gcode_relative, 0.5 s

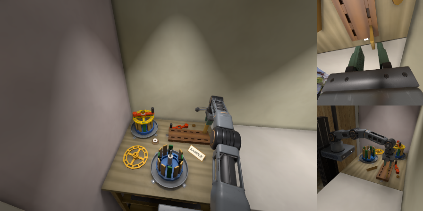R 694 -119 166, 2 0 -100, 100 -1 2, 33. Base. Camera 28 177 769, 80 10 -59, 12 -99 0

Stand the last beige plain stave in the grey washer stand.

G91 G1 X3.5 Y-2.9 Z-2.4 A-0.2 B0.1 C0.7 S33.0
